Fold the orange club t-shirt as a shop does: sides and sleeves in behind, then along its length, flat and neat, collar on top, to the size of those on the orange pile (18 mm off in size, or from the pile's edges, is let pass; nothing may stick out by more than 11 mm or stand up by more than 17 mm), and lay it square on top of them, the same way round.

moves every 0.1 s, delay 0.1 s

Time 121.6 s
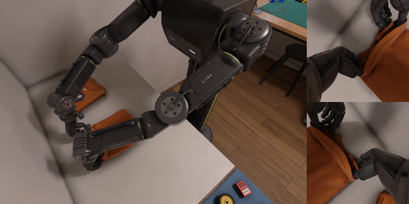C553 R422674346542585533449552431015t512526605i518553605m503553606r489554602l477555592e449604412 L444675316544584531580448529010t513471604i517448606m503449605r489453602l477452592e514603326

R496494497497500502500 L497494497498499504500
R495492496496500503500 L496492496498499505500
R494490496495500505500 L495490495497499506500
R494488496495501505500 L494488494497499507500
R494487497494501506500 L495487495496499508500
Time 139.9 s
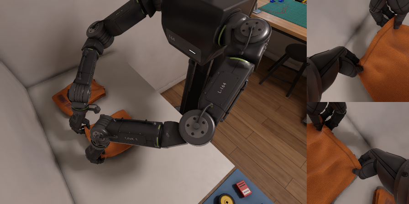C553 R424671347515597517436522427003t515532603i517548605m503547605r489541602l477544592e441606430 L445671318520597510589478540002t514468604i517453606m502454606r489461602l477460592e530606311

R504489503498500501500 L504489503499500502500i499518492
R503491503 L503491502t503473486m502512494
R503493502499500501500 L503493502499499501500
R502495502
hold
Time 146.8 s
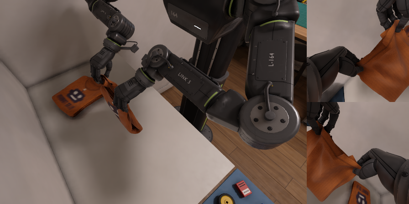C553 R452615369484597482435476428002t513533603i515549605m502547605r489541602l477543592e438579461 L474615339478597490588524541001t514467604i517453606m506453607r489461602l477460592e554574296

R499499499 L499499499
R497499497499501501500 L497499497500500501500
R493499494 L493499495
R490499492 L490499492499500501500
R486499490499500501500 L487499490499500501500
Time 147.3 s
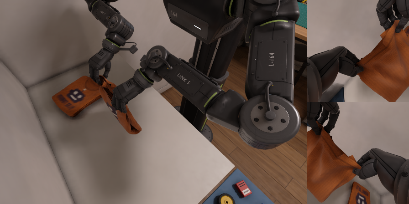C553 R450615367483597481435475428002t513533603i515549605m502547605r489541602l477543592e438579460 L472615338477597490588525541001t514467604i517453606m506453607r489461602l477460592e554574296

R484498488 L485498488
R483498487 L483498487499500502500
R482498487498500501500 L483498486e495494499
R482498487 L483498486
R482498487 L483498486499500502500
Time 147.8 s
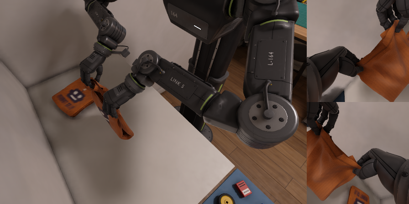C553 R443615362482596480435474428002t513533603i515549605m502547605r489541602l477543592e437578458 L465615333476596489587527541001t514467604i517453606m506453607r489461602l477460592e553573296

R482498487499500501500e498496492 L483498486
R482498486e498496490 L483498486
R482498486498500502500e498496491 L482498486499500502500
R483499487 L483498486
R484498488 L484498487
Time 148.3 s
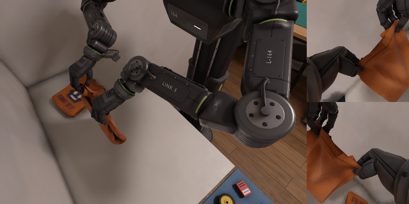C553 R436615356481596479436472429002t513533603i515549605m502547605r489541602l477543592e436577456 L458615327474596488587528541001t514467604i517453606m506453607r489461602l477460592e550571296

R486498490 L486498488
R489498492499501501500 L489498491
R492499494 L492499493
R495499496 L496499497499500501500
hold
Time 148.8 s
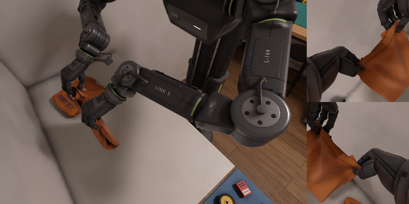C553 R430614352480596478436470429002t513533603i515549605m502547605r489541602l477543592e436577453 L452614323474596488587529541001t514467604i517453606m506453607r489461602l477460592e548571297

hold
hold
hold
hold
L501499500 B498494491
B493484475
